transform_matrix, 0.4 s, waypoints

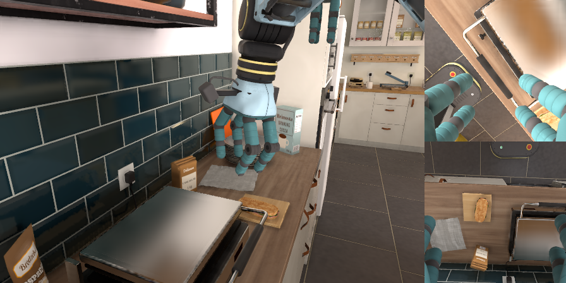R 372 -177 555, 0 0 -100, 0 100 0, 112, tips 19 -66 131, 19 66 131, -19 66 131, -19 -66 131. L 471 150 358, 15 0 -99, 77 -62 12, 43, tips 19 30 131, 19 -29 131, -19 -29 131, -19 29 131. Camera 342 596 540, 36 -88 -31, -93 -37 -1
right matrix: -1.000 0.001 -0.001 0.372 0.001 1.000 0.000 -0.177 0.001 0.000 -1.000 0.555; gripper: 0.112; thumb: 0.019 -0.066 0.131; index: 0.019 0.066 0.131; middle: -0.019 0.066 0.131; ring: -0.019 -0.066 0.131
left matrix: 0.616 0.773 0.152 0.471 0.783 -0.622 -0.004 0.150 0.091 0.121 -0.988 0.358; gripper: 0.043; thumb: 0.019 0.030 0.131; index: 0.019 -0.029 0.131; middle: -0.019 -0.029 0.131; ring: -0.019 0.029 0.131

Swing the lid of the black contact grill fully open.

right matrix: -1.000 0.001 0.000 0.372 0.001 1.000 0.001 -0.177 0.000 0.001 -1.000 0.555
left matrix: 0.146 0.959 0.244 0.446 0.989 -0.147 -0.013 0.100 0.024 0.243 -0.970 0.233; gripper: 0.045; thumb: 0.019 0.031 0.130; index: 0.019 -0.031 0.131; middle: -0.019 -0.031 0.131; ring: -0.019 0.031 0.131
